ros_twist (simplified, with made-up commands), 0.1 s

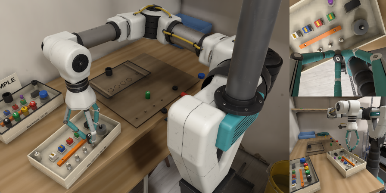R 373 121 100, -1 -1 -100, -69 -73 1, 17, tips 0 -14 199, 13 8 199, -14 9 199. Base. Camera -127 376 711, 54 -55 -64, -71 -70 0

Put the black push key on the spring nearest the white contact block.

twist: {linear: {x: -0.002, y: 0.182, z: -0.017}, angular: {x: 0.00, y: -0.01, z: 0.18}}
gripper: {position: 0.002}
thumb: {thumb_x: 0.000, thumb_y: 0.000, thumb_z: 0.000}
index: {index_x: 0.000, index_y: 0.000, index_z: 0.000}
middle: {middle_x: 0.000, middle_y: 0.000, middle_z: 0.000}
cmd_vel: {linear: {x: 0.000, y: 0.000}, angular: {z: 0.00}}
